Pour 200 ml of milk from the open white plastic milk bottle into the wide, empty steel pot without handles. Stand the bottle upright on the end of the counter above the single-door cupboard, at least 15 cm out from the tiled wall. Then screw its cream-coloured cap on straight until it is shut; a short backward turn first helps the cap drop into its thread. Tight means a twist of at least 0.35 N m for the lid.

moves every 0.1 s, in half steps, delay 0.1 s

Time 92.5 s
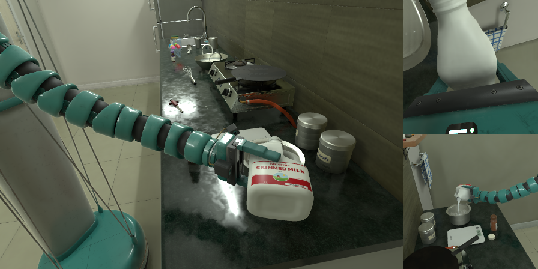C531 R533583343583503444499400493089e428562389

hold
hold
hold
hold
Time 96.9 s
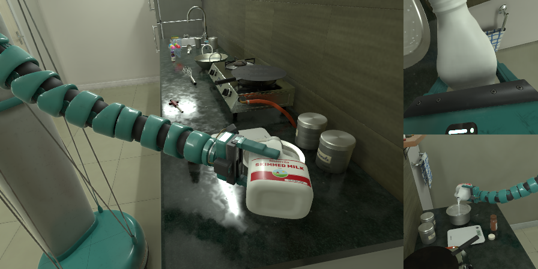C531 R533582344583501444500400497089e427563389

hold
hold
hold
R497492503496500499500
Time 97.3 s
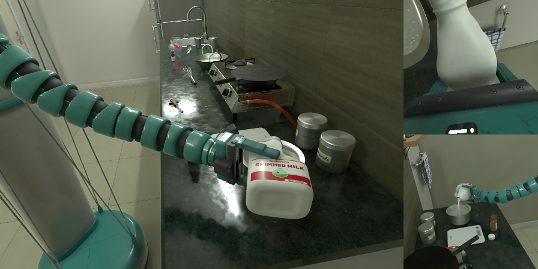C531 R533582344583501444500400497089e427563389

R497492503494500500500
hold
hold
hold
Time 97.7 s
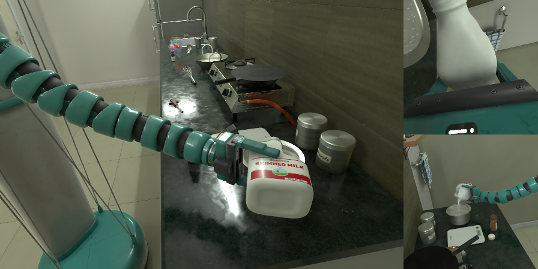C531 R533582344583501444500400499089e427563389

hold
hold
hold
hold
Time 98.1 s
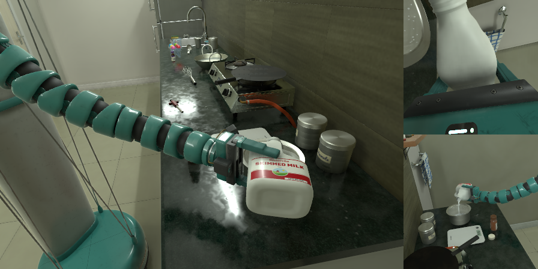C531 R533582344583501444500400499089e427563389

hold
hold
hold
hold
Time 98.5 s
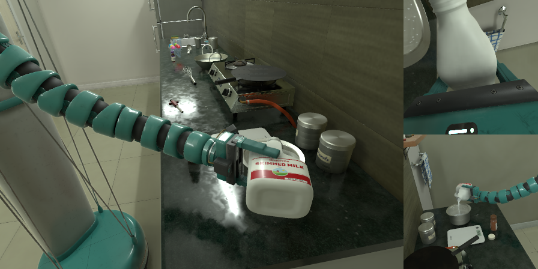C531 R533582344583501444500400499089e427563389

hold
hold
hold
hold
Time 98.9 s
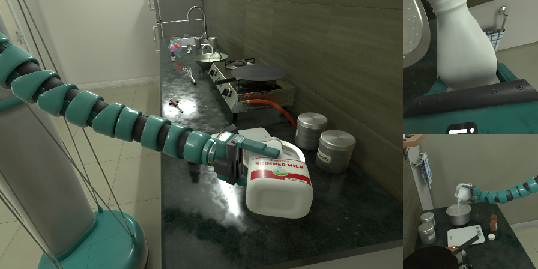C531 R533582344583501444500400499089e427563389

R497496501505500498500
R496500501515500495500
R496502501524500493500e498494495
R497502501528500493500
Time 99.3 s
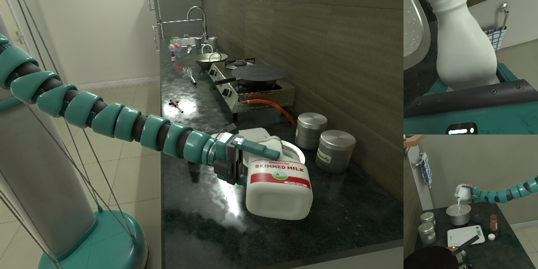C531 R533583343583504444498401489089e427562389

R498502506532500492500
R496504505535500491500
R494502504535500491500
R496498501533500491500
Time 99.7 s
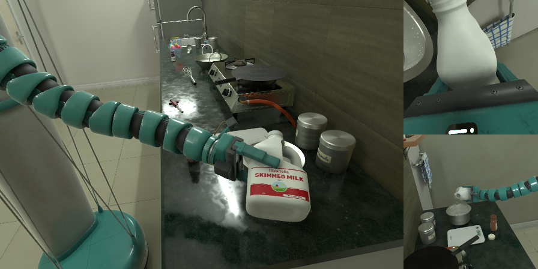C531 R533585344583513446493406466089e426562387

R497494501533500491500
R496496499535500491500
R496498499535500491500e498490482
R495500496533500491500
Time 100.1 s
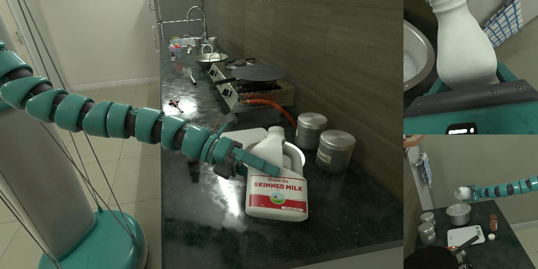C531 R533585343584522451488419443089e424561384

R489502496532500492500
R482502496535500491500
R468498508535502491500
R450494516533502491500
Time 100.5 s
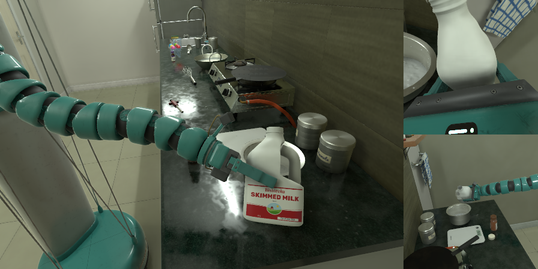C531 R531587343586530458484438423089e421560378

R440500525533500491500
R438510525536500489500
R441516524536500489500
R443514524534500489500
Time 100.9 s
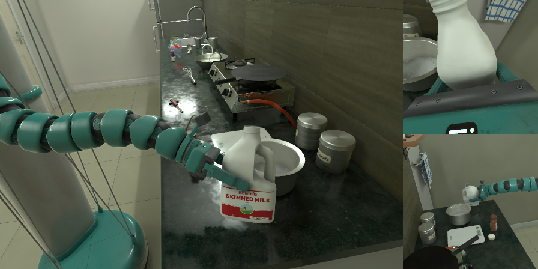C531 R518588348587535466481461410089e408566371

R441516524533502491500
R441516524535502491500
R446516521533500491500
R453516517529500491500
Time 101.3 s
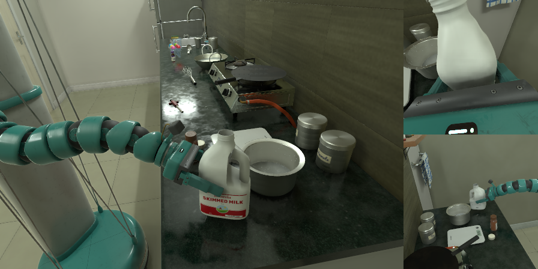C531 R506593353589538475479486403089e394572368

R467522514517502493500
R481530506510502497500
R493526502
R497518503
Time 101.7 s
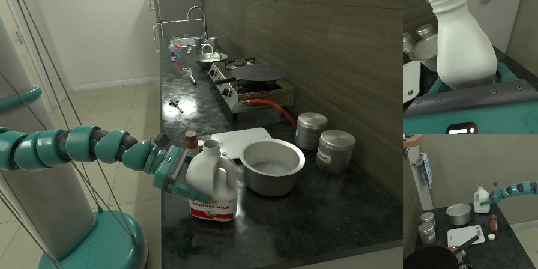C531 R500600355590538480478499402089e386577369

hold
hold
R499494502
hold
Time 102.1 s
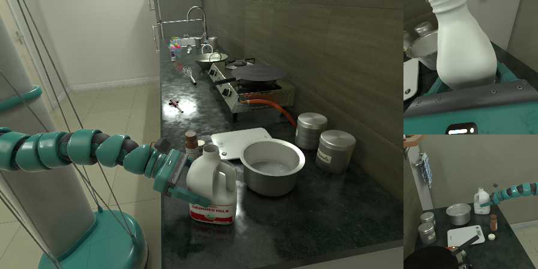C531 R500601355590538480478499402089e386578369

hold
R499494502501500498500
hold
hold
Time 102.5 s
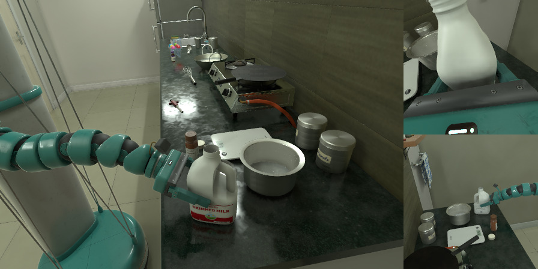C531 R500601355590538480478500402089e386578369

hold
hold
hold
hold
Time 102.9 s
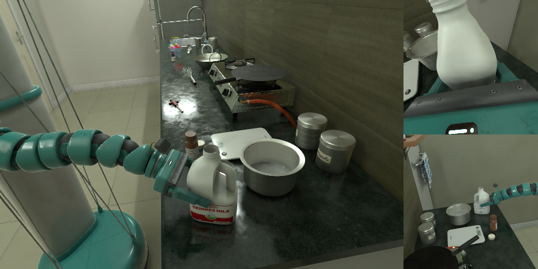C531 R500601355590538480478500402089e386578369

hold
hold
hold
hold
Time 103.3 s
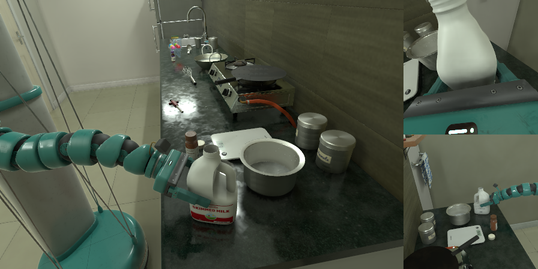C531 R500601355590538480478500402089e386578369

hold
hold
hold
hold
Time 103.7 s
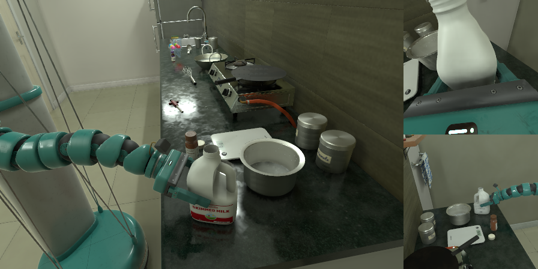C531 R500601355590538480478500402089e386578369

hold
hold
hold
hold
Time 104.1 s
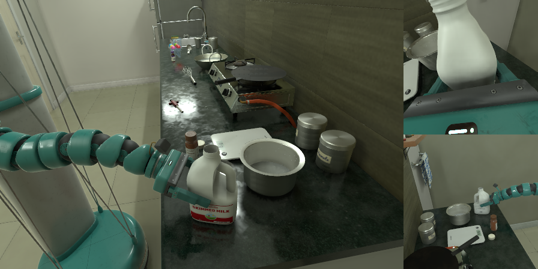C531 R500601355590538480478500402089e386578369

hold
hold
hold
hold
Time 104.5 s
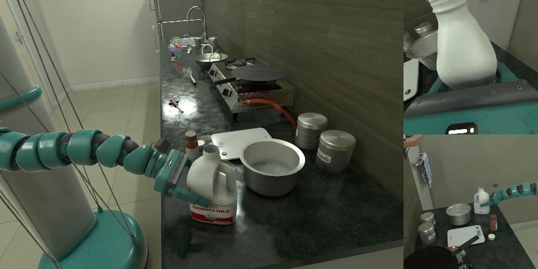C531 R500601355590538480478500402089e386578369

hold
hold
hold
hold
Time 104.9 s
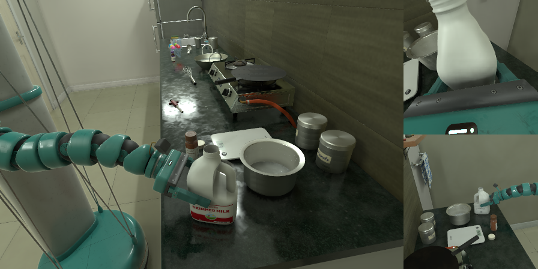C531 R500601355590538480478500402089e386578369

hold
hold
hold
hold
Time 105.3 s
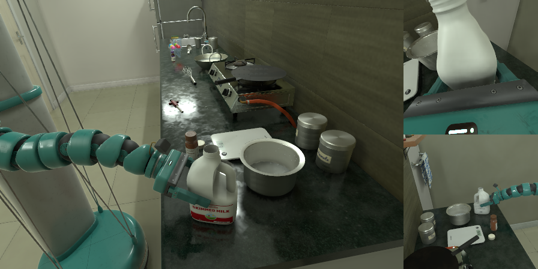C531 R500601355590538480478500402089e386578369

hold
hold
hold
hold
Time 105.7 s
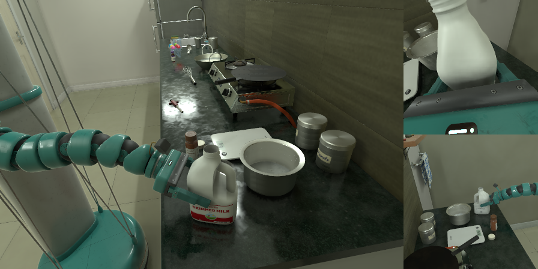C531 R500601355590538480478500402089e386578369

hold
hold
hold
hold
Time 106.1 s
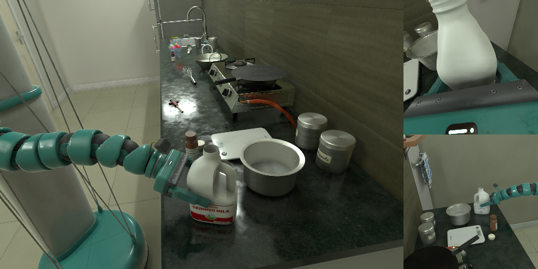C531 R500601355590538480478500402089e386578369

hold
hold
hold
hold
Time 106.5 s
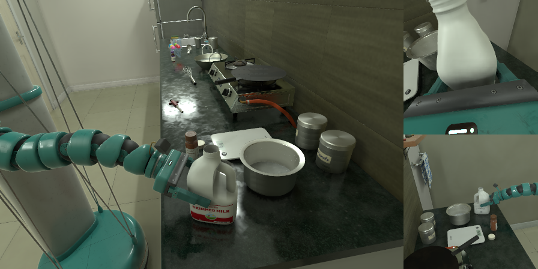C531 R500601355590538480478500402089e386578369

hold
hold
hold
hold
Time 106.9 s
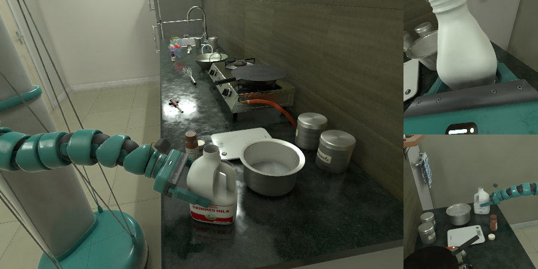C531 R500601355590538480478500402089e386578369

R499498502500500500521
hold
hold
hold
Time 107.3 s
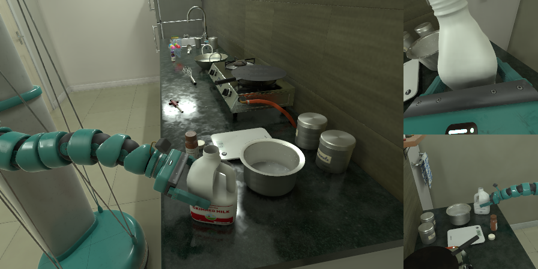C531 R500600355590538480478500402110e387577369

hold
hold
hold
hold
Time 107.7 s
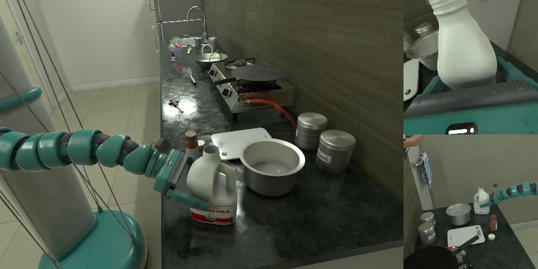C531 R500601355590538480478500402110e387578369

hold
R499500502
R501502503
hold
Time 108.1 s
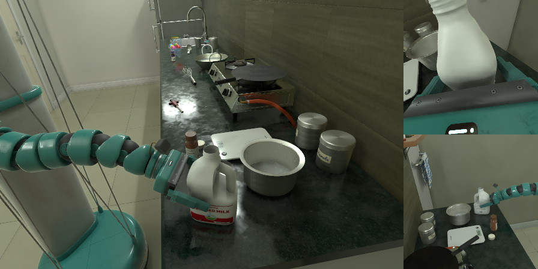C531 R500601355590538480478500402110e387578369

hold
hold
hold
hold
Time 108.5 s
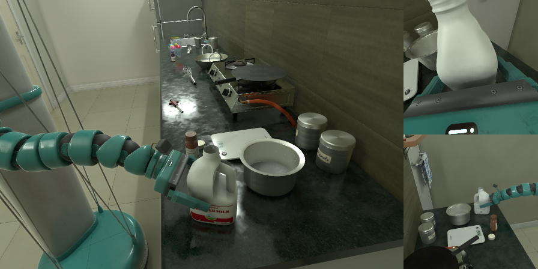C531 R501601355590538480478500402110e387578369

hold
hold
hold
hold
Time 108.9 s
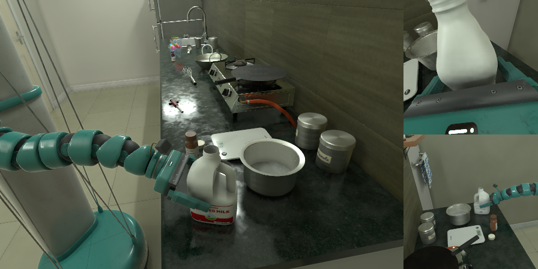C531 R501601355590538480478500402110e387578369

hold
hold
hold
hold
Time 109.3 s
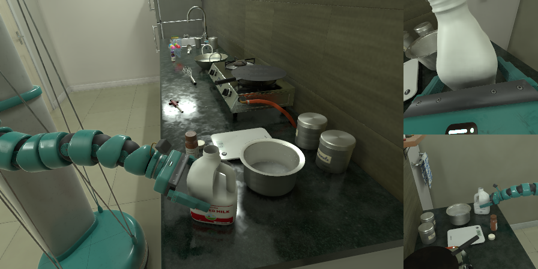C531 R501601355590538480478500402110e387578369

hold
hold
hold
hold
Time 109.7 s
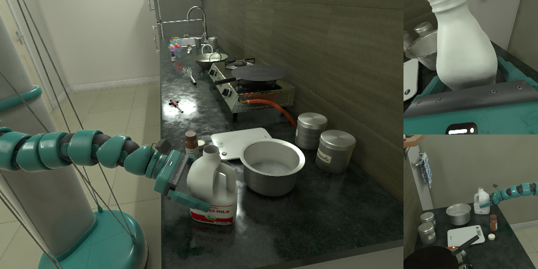C531 R501601355590538480478500402110e387578369

hold
hold
hold
hold
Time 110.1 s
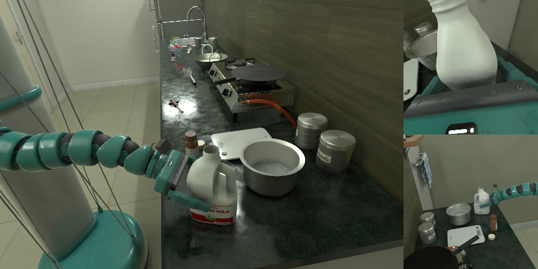C531 R501601355590538480478500402110e387578369

hold
hold
hold
hold
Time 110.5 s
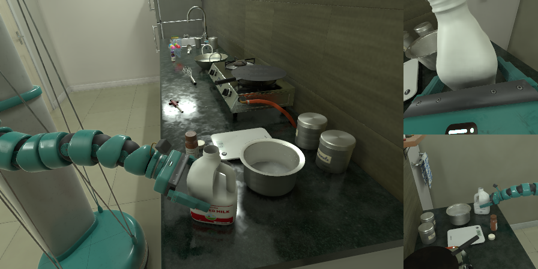C531 R501601355590538480478500402110e387578369

hold
hold
hold
hold
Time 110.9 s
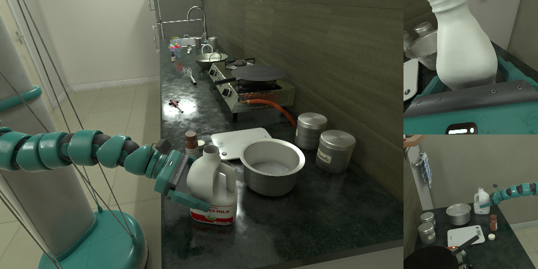C531 R501601355590538480478500402110e387578369

R485496505
R469492508e470502494
R449482514e450502491
R431474520e435502492
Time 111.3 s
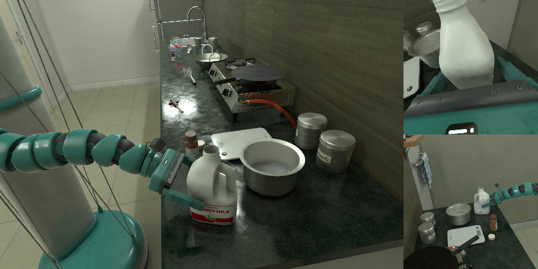C531 R495599356590538480478500402110e381578368

R420464529499498504500
R421456538497494509496
R444462557494486517500
R470472574493480525500
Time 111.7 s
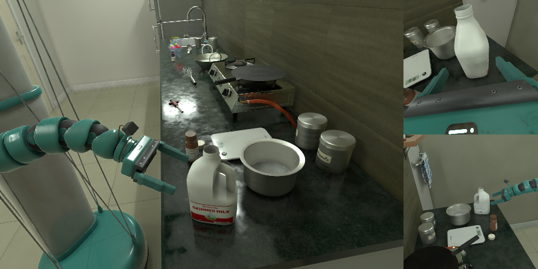C531 R480592363589542482481498402109e370576367

R490480583494480530496
R502482585493480531500
R511482589495478532496
R517484589497478533500
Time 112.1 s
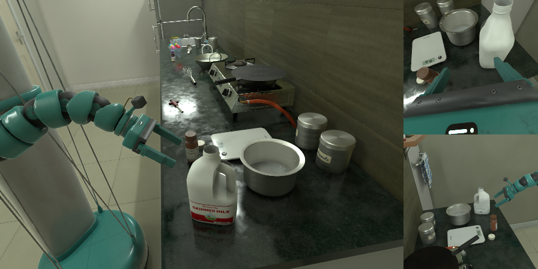C531 R479588379580559492497491400098e376568365

R526488590497480533496
R532490590495480532500
R536498589495480532496
R539504586496480530500
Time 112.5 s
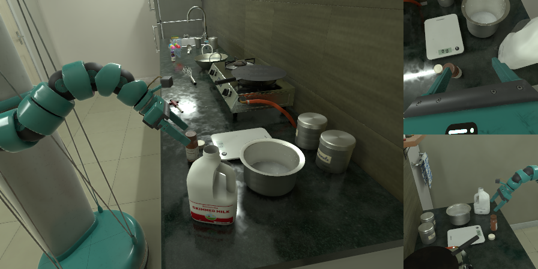C531 R486587400563578502516489402090e401557375

R537514581494480530496
R533522575491482531500
R529532568491482531496
R524538559489482530500
